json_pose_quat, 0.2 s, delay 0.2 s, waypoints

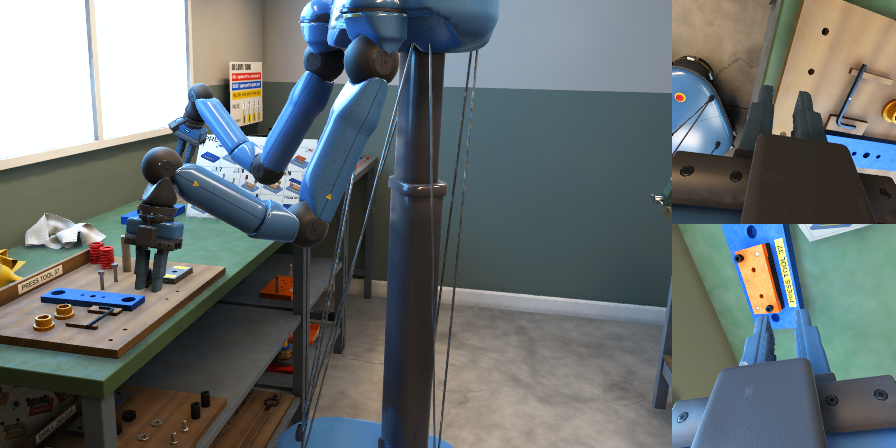R 455 -589 1061, 26 -32 -91, -79 46 -39, 23. L 541 324 958, 16 12 -98, 92 -37 10, 21. Base. Camera 487 1535 1376, -24 -94 -24, -97 24 2
{"right": {"position": [0.455, -0.589, 1.061], "rotation": [0.037, -0.473, 0.855, -0.209], "gripper": 0.023}, "left": {"position": [0.541, 0.324, 0.958], "rotation": [0.004, -0.822, -0.561, -0.097], "gripper": 0.021}, "base": [0.000, 0.000, 0.000]}

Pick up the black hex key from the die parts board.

{"right": {"position": [0.434, -0.584, 1.081], "rotation": [0.008, -0.585, 0.770, -0.255]}, "left": {"position": [0.621, 0.285, 0.932], "rotation": [-0.003, -0.839, -0.542, -0.049]}}
